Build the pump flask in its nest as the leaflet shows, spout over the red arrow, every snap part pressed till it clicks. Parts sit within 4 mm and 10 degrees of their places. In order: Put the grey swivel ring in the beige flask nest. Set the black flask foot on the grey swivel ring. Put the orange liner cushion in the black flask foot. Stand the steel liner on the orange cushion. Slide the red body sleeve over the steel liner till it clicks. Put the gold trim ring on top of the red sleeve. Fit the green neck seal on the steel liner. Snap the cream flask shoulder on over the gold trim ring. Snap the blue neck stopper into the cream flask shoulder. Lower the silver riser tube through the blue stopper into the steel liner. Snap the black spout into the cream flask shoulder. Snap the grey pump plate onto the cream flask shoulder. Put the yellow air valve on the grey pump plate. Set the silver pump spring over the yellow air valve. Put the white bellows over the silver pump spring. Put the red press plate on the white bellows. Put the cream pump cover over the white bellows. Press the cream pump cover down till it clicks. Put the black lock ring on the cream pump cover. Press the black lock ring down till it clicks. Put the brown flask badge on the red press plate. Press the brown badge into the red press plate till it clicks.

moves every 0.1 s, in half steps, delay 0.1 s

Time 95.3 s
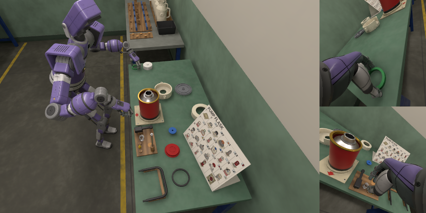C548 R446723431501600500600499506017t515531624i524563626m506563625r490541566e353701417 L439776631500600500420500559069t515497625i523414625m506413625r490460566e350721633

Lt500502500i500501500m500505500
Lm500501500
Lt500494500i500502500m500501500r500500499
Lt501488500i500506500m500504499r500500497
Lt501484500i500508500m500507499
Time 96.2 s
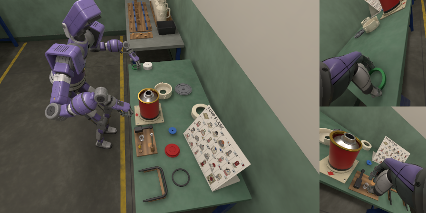C548 R446723431501600500600499506017t515531624i524563626m506563625r490541566e353701417 L439776631500600500420500559064t515496625i524417626m506417625r490460562e350721633

L506458484500504500500i499508499
L517444456500508500500t501484500r500499497e514496508
L525440432500510500500e525502506
L530442417500510500500e536502508
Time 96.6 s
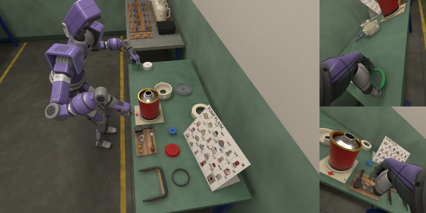C548 R446723431501600500600499506017t515531624i524563626m506563625r490541566e353700417 L441769627500600500422500562064t514496625i524418625m506417625r490460559e351720634

L531444411500510500500r500499498e545504507
L530446410498510501500e553506502
L531448407498508501500
L529450408500506500500
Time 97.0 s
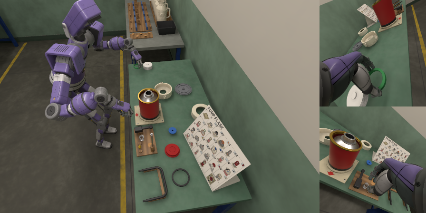C548 R446723431501600500600499505017t515531624i524563626m506563625r490541566e353700417 L448756608500600500427499568064t515496625i524418625m506417625r490458556e361721636

L528452406500506500500
L528454406
L527454405497502499500e580518466
L527454405e580520454
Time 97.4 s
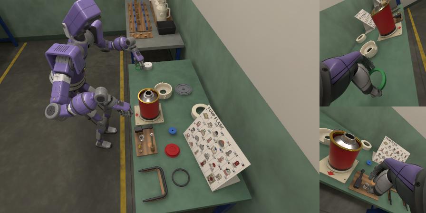C548 R446723431501600500600499505017t515531624i524563626m506563625r490541566e353700417 L454746588499600501429499571064t515496625i524418625m506417625r490458556e377723634

L529454404e584514446
L527456405e585508439
L525458401500498500500
L525458401499494498500
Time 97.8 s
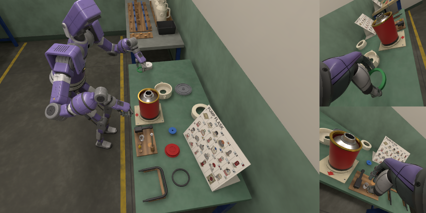C548 R446723431501600500600499505017t515531624i524563626m506563625r490541566e353700417 L461736567499600500429499571064t515496625i524418625m506417625r490458556e395726623

L526458398497494499500
L525460401498494501500
L524460400500492500500
L521462402499490498500
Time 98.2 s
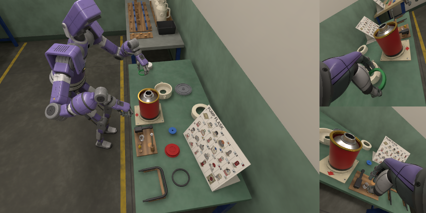C548 R446723431501600500600499505017t515531624i524563626m506563625r490541566e353700417 L467727545499600500426499568064t515496625i524418625m506417625r490458556e413725606

L521462402499490498500
L523464398499488498500e555458427
L522466396499488498500e560440445
L520468397499486498500e560428453
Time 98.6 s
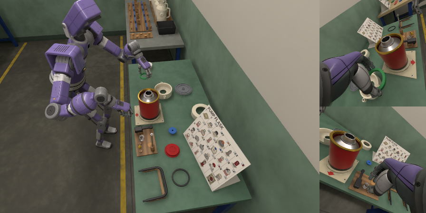C548 R446723431501600500600499505017t515531624i524563626m506563625r490541566e353700417 L472719523499600500421499561064t515496625i524418625m506417625r490458556e425718588

L520470397497484499500e554422447
L519474396497482499500e545420441
L517478397497482499500e534420431
L516488395498480501500e521426421
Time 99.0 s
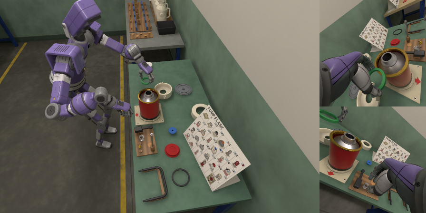C548 R446723431501600500600499505017t515531624i524563626m506563625r490541566e353700417 L477712500500600501414499552064t515496625i524418625m506417625r490458556e437701576

L514500399498480501500e509432421
L511522427499484498500e502454447
L507536462499490498500e498482478
L504528488497496499500e500498496
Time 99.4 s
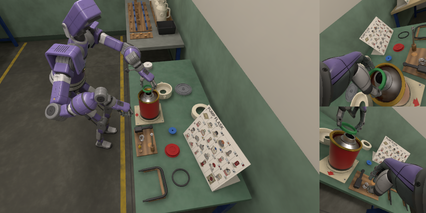C548 R446723431501600500600499505017t515531624i524563626m506563625r490541566e353700417 L480713480500600501408499539064t515496625i524418625m506417625r490458556e440687560

L501510497
hold
Lt502484500r500499500
hold
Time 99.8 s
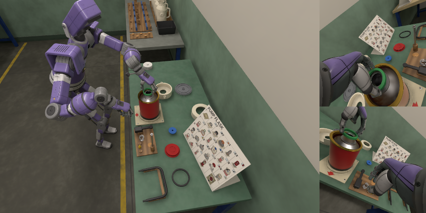C548 R446723431501600500600499506017t515531624i524563626m506563625r490541566e353700417 L480716479500600500407500537064t515496625i524418625m506417625r490458556e440686559

hold
L500504500
L503508501e502496503
L504510500499500503500e503492505
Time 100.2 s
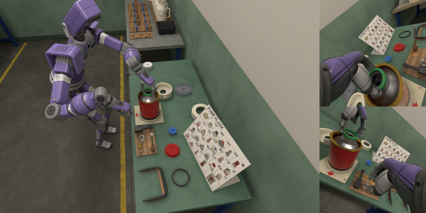C548 R446723431501600500600499506017t515531624i524563626m506563625r490541566e353701417 L480716479500600500407500538064t515497625i524418625m506418625r490457556e440687559

L503510498e505490504
L500510500e503492505
L500510500e503494505
L500512500e503494505
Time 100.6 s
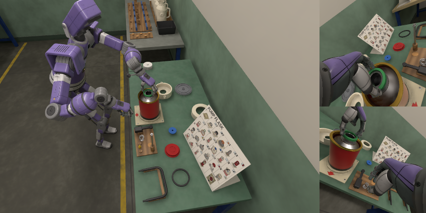C548 R446723431501600500600499506017t515531624i524563626m506563625r490541566e353701417 L481719478499600500407499537064t515497625i524418625m506418625r490457556e441685560

L501512502e503494505
L500510500e503492505
L500510500e502494503
L500512500e502494503
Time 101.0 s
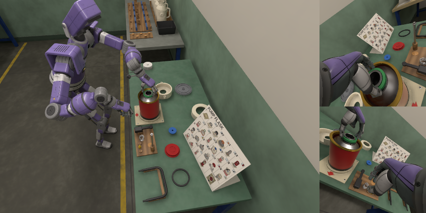C548 R446723431501600500600499506017t515531624i524563626m506563625r490541566e353700417 L481722478499600500407499538064t515497625i524418625m506418625r490457556e441683561

L500510500e503492505
L500510500t500484500e502496503
hold
R500500500 L500500500
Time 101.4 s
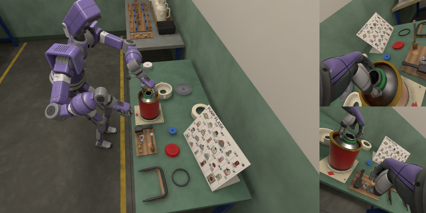C548 R446723431501600500600499506017t515531624i524563626m506563625r490541566e353701417 L481723478499600500407499538064t515497625i524418625m506418625r490457556e442682562

hold
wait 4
Lt499487500i499506500m500505500
Lt500495500i500502500m500502500
L500500500t500501500i500499500m500499500e502492503
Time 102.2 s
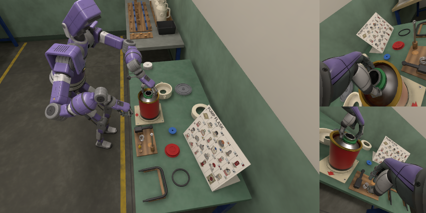C548 R446723431501600500600499506017t515531624i524563626m506563625r490541566e353701417 L481723478499600500407499537064t515497625i524417625m506417625r490457556e442682562

Lt500501500i500499500e504490502
Lt500502500i500498500m500498500
Lt500502500i500498500m500498500
Lt500505500i500494500m500494500r500500501
Li500491500m500491500r500501505
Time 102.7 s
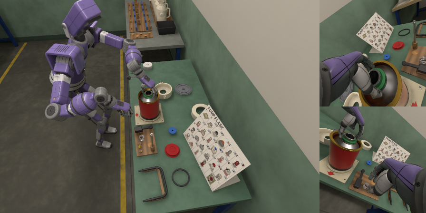C548 R446723431501600500600499506017t515531624i524563626m506563625r490541566e353701417 L481723478499600500407499538070t515500624i524415625m506415625r490457556e442681562

Lt500501500r500503506
Lt500498500i500496500r500502507
Lr500501505
hold
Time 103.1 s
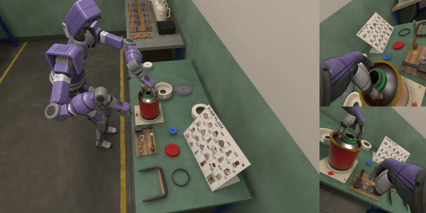C548 R446723431501600500600499506017t515531624i524563626m506563625r490541566e353701417 L481723478499600500407499538081t515502624i524406625m506406625r490460562e442681562

Lr500500502
hold
hold
L501478502t500495500i500504500m500505500e504478502
L502458506499504498500t500490500i500510500m500511500e510460512
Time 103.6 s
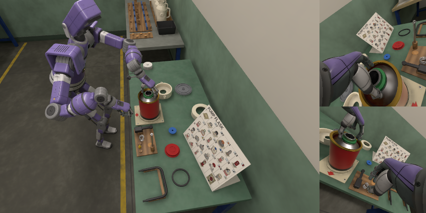C548 R446723431501600500600499506017t515531624i524563626m506563625r490541566e353701417 L481721479499600500407499538078t515500625i524407626m506407625r490460566e443679562

L509452532497512492500t500489500i500511500m500512500e517468549
L518464562494520487500t500489500i500511500m500512500e519488590
L526488585490524485500t500490500i500512500m500512500e512514616
L527518599490524485500t500490500i500512500m500512500e498538627
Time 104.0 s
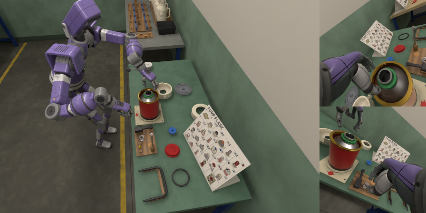C548 R446723431501600500600499506017t515531624i524563626m506563625r490541566e353701417 L484714488506600496412507547052t515488625i524420626m506421626r490460566e445675573

L525538603490520485500t500490500i500506500m500505500
L523546599491516486500t500492500i500506500m500504500
L519554601491512489500t500498499i500504499m500503499r500500499
L515556595491508489500t499500500i500503500m500502500r501500500
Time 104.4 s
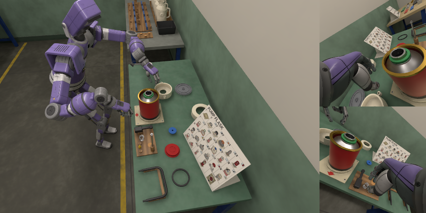C548 R446723431501600500600499506017t515531624i524563626m506563625r490541566e353700418 L489722510516598488421520558031t515477625i524430626m506430625r490460566e442683600

L512564594492504491500t500498500m500501500r501500500e455528593
L509564589492500491500t500492499i499503500m500503499r500500499e453524579
L508570587495496492500t500499500i500501500m500501500r499500500
L504572585495494492500t500501500i500499500m500499500
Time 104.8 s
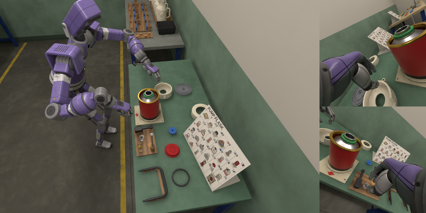C548 R446723431501600500600499506017t515531624i524563626m506563625r490541566e353701417 L492735530524595482424530558024t515473624i523433625m506433625r490460565e432690620

L501576580496488493500r500500501
L499578569497486495500
L499568543498490497500
L498554520499494498500
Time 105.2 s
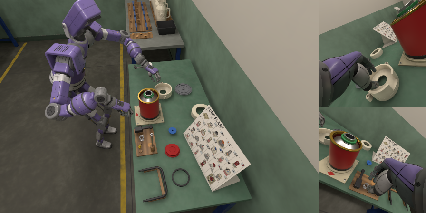C548 R446723431501600500600499506017t515531624i524563626m506563625r490541566e353701417 L492753547530594481421535551028t515475624i524432625m506432625r490460566e419700630

L498532504
hold
L500500500
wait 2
L502514499499498498500
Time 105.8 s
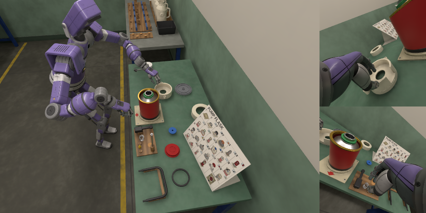C548 R446723431501600500600499506017t515531624i524563626m506563625r490541566e353701417 L491757547530593481421536550028t515475624i524432626m506432625r490460566e417703630

L503528498
L502536499
L502536499
L501536502
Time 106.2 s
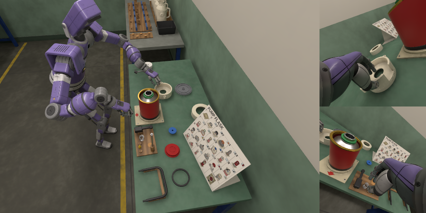C548 R446723431501600500600499506017t515531624i524563626m506563625r490541566e353701417 L492762547531593481421536549029t515475624i524432626m506432625r490460566e416706628

L500534500e498512489
L500520500
L500506500
hold
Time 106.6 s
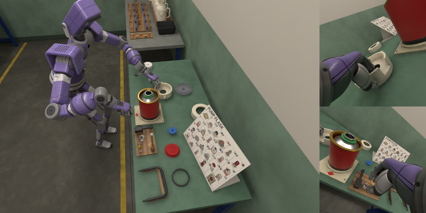C548 R446723431501600500600499506017t515531624i524563626m506563625r490541566e353700417 L492769547531593481421536549029t515475624i524432626m506432625r490460566e416709626

Lt500497500i500503500m500502500
Lt500495500i500505500m500505500
Li500505500
Lt500496500i500506500m500505500
Lt500496500i500506500m500505500
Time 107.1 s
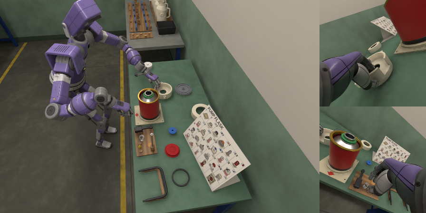C548 R446723431501600500600499506017t515531624i524563626m506563625r490541566e353700417 L492769547531593481421536549019t515471624i524437626m506436625r490460566e416709626

Li500506500m500505500
Lt500496500i500506500m500505500
Lt500496500i500506500m500505500
Lt500496500i500506499m500505500
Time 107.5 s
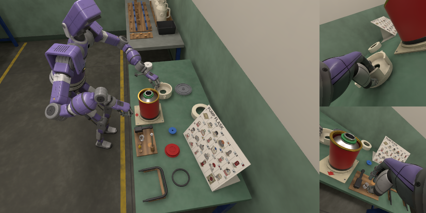C548 R446723431501600500600499506017t515531624i524563626m506563625r490541566e353700417 L492769547531593481421536549008t515466624i524444626m506442625r490460566e416709626

Lt500501500i500501499m500505500
Lt500495499i499504499m500501499
Lt501489496i498506498m500503497r500500497
Lt502483494i498509497m499506496
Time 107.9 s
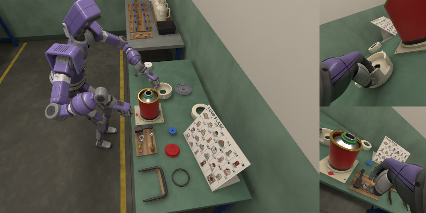C548 R446723431501600500600499506017t515531624i524563626m506563625r490541566e353700417 L492769547531593481421536549006t515466625i524445626m506445626r490460566e416709626

Lr500500497
Li498509497m499507497r500500497
Lr500500497
Lr500500497
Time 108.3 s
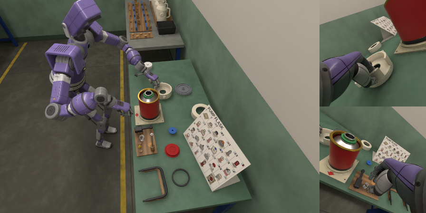C548 R446723431501600500600499506017t515531624i524563626m506563625r490541566e353700417 L492769547531593481421536549004t515464624i524446626m506445625r490460562e416709626

Lr500499497
hold
Lt502484495r500499497
hold
L500496500
L500478500498498501500r500499499
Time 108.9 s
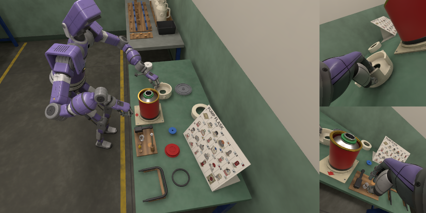C548 R446723431501600500600499506017t515531624i524563626m506563625r490541566e353700417 L492769547531593481421536549004t515465624i524447626m506445625r490458557e416709626

L499454498498494501500
R500500500 L500426496500484500500
L496406490500476500500
L493396485499474498500
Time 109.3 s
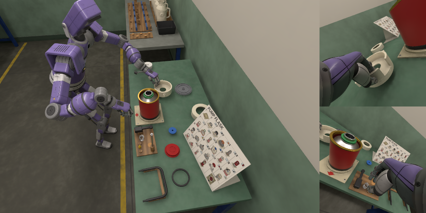C548 R446723431501600500600499506017t515531624i524563626m506563625r490541566e353700417 L492760547531593483418536544004t515465624i524447626m506445625r490457556e416706628

L489396483500478500500e525480491
L486396474500482500500e533476481
L483402466502484499500e536482470
L479402456502488499500e541484457
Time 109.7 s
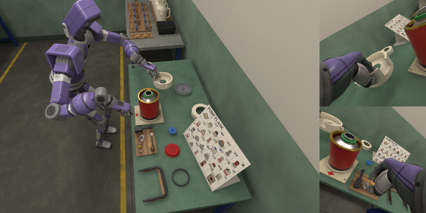C548 R446723431501600500600499505017t515531624i524563626m506563625r490541566e353701417 L490738543534593488411536529004t515465624i524447626m506445625r490457556e421702626

L474412448500492500500e543484449
L470418438
L468424430
L463436424500502500500
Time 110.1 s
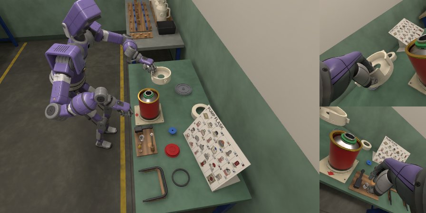C548 R446723431501600500600499505017t515531624i524563626m506563625r490541566e353700417 L484716530535593490410536523004t515465624i524447626m506445625r490457556e433698611

L460446419500506500500e537482420
L460456414502510499500e531480419
L458464411502514499500e524484418
L458476408499518498500e515490422
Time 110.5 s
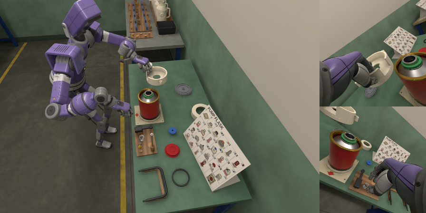C548 R446723431501600500600499505017t515531624i524563626m506563625r490541566e353700417 L477706515535593489411536527004t515465624i524447626m506445625r490457556e438696598

L457488406499520498500e508494426
L463508415499522498500e501502442
L469528429500522500500e495512463
L480540458498516501500e491520486
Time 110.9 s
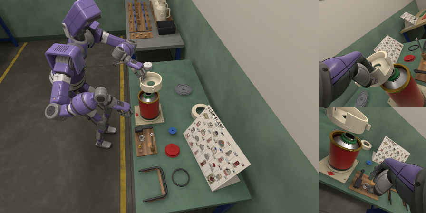C548 R446723431501600500600499505017t515531624i524563626m506563625r490541566e353700417 L468703494533593485416537540004t515465624i524447626m506445625r490457556e441694583

L492542484497508499500
L500528500
hold
L500500500
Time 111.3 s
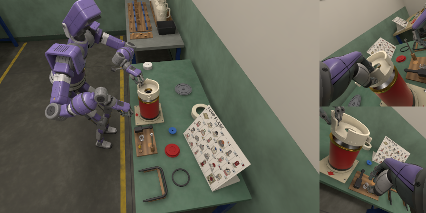C548 R446723431501600500600499506017t515531624i524563626m506563625r490541566e353701417 L465711489532593482419537546004t514465624i524447626m506445625r490457556e439698581

hold
Lt504484494r500499500
hold
hold
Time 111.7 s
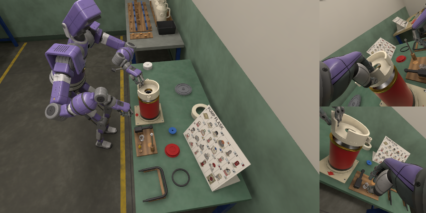C548 R446723431501600500600499506017t515531624i524563626m506563625r490541566e353701417 L465711489532593482419537546004t515465624i524447626m506445625r490457556e439698581

L500502500500500500500
L499506498501498502500
L499508498502496503500
L499510498503496505500
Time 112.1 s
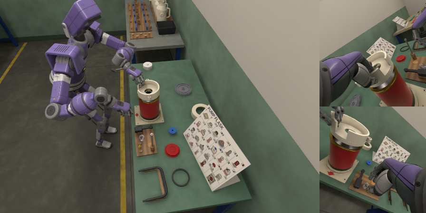C548 R446723431501600500600499506017t515531624i524563626m506563625r490541566e353701417 L465712489531593482419536545004t515465624i524447626m506445625r490457556e439699581

L499510498502496503500
L499510498
L500510500500498500500
L500510500
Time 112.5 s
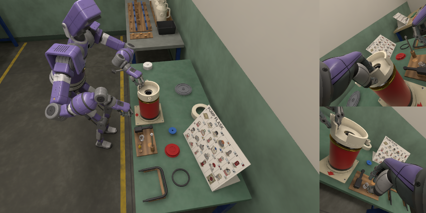C548 R446723431501600500600499506017t515531624i524563626m506563625r490541566e353701417 L465714488529594485416533544004t515465624i524447626m506445625r490457556e438699579

L500510500
L500510500
L500510500
L500510500
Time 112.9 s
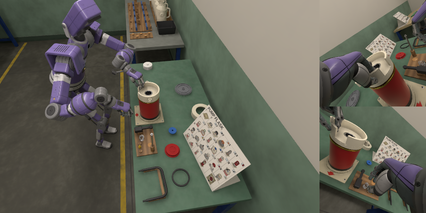C548 R446723431501600500600499506017t515531624i524563626m506563625r490541566e353701417 L465717488529594485416533543004t515465624i524447626m506445625r490457556e438701579

L500508500
hold
hold
L502504499501500502500t502488496i498506497m500505497
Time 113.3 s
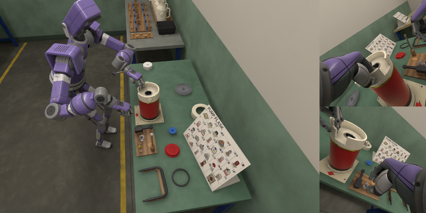C548 R446723431501600500600499506017t515531624i524563626m506563625r490541566e353701417 L465718488530594484416534543004t515465624i524447626m506445625r490457556e437701580

L502502499t501496499i499502499m500502499
Lt500501500i500499500m500499500
L500500500i500499500m500499500
Lt500501500i500498500m500498500
L500498500t501502500i500497500m500497500
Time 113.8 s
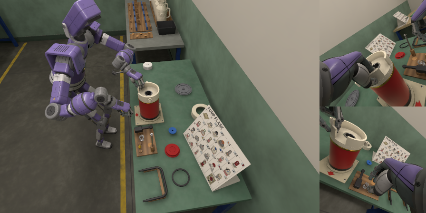C548 R446723431501600500600499506017t515531624i524563626m506563625r490541566e353701417 L465717488529595485416533543007t515467624i524445626m506444625r490457556e437701579

Lt501506500i500493500m500494500r500501502
L502498499t500509500i500489500m500492500r500502505
Lt500506500m500493500r500501505
L500498500t500501500r500501505
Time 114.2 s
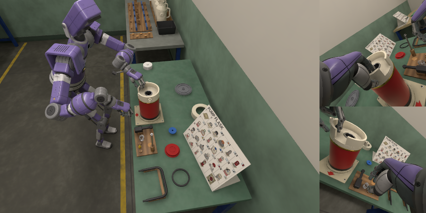C548 R446723431501600500600499506017t515531624i524563626m506563625r490541566e353701417 L465717488529595485416533543022t515474624i524436626m506436625r490458559e438701579

Lr500501505
hold
L500498500r500501503
L500480500
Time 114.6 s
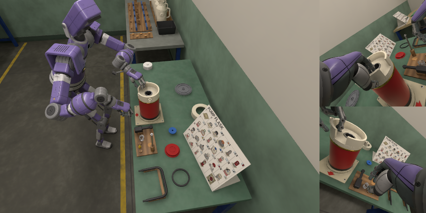C548 R446723431501600500600499506017t515531624i524563626m506563625r490541566e353701417 L465717488529595485416533543025t515473624i524433626m506434625r490459565e438701579

L500460500e511476495
L500448500e515470493
L499442503499502498500e514470496
L500428507497510495500e514468508
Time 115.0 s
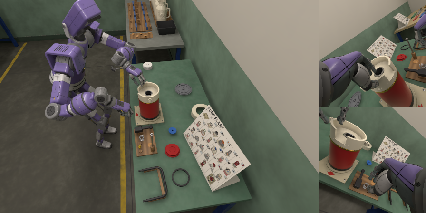C548 R446723431501600500600499506017t515531624i524563626m506563625r490541566e353700417 L465708488529594484416533544025t515473624i524433626m506434625r490460566e440697578

L500412512494516490500e516462521
L500402514491520486500e515460528
L499398517491522486500e515458531
L500398526491522489500e513458539
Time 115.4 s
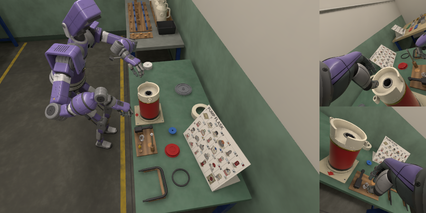C548 R446723431501600500600499506017t515531624i524563626m506563625r490541566e353700417 L465688491534591476425542552025t515473624i524433626m506434625r490460566e443689582

L500400538492520491500
L499404548492518491500
L501406554492516491500
L502416563494514494500
